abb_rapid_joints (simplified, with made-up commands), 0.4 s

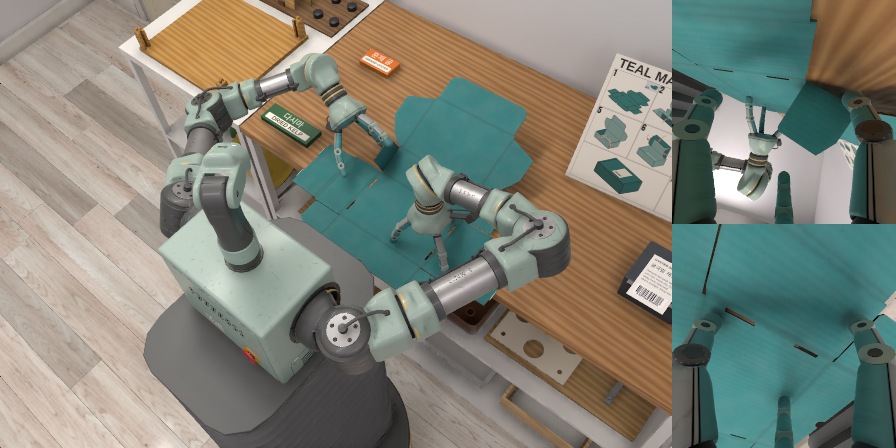R joints 98 29 -106 119 -116 91 61, 408 -100 14, 0 0 -100, -100 -2 0, 142, tips 0 -82 147, 71 41 147, -71 41 147. L joints 65 47 -62 88 -80 90 36, 492 137 76, -18 -82 -54, 79 21 -58, 142, tips 0 79 148, 71 -41 147, -70 -41 147. Torso joints 313. Base. Camera -248 -616 1346, 35 45 -83, 67 -74 -12
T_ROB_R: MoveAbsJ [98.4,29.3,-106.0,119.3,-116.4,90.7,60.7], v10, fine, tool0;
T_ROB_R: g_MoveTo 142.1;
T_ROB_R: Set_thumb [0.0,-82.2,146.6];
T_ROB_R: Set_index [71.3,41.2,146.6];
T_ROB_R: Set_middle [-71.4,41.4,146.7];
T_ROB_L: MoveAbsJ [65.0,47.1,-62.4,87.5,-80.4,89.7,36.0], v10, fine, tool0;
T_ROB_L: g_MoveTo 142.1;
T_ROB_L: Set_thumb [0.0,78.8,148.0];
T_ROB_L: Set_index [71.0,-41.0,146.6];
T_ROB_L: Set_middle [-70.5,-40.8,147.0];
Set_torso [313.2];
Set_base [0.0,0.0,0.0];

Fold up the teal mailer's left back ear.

T_ROB_R: MoveAbsJ [97.0,29.2,-106.8,118.7,-117.6,89.9,61.6], v20, fine, tool0;
T_ROB_R: g_MoveTo 134.1;
T_ROB_R: Set_thumb [0.0,-78.7,147.6];
T_ROB_R: Set_index [59.9,35.2,150.4];
T_ROB_R: Set_middle [-68.0,35.1,149.2];
T_ROB_L: MoveAbsJ [63.1,58.2,-58.5,104.3,-79.6,86.8,30.3], v200, fine, tool0;
T_ROB_L: Set_thumb [0.0,81.3,147.4];
T_ROB_L: Set_index [70.8,-40.8,146.2];
T_ROB_L: Set_middle [-70.1,-41.7,147.4];
Set_base [0.0,0.1,0.0];
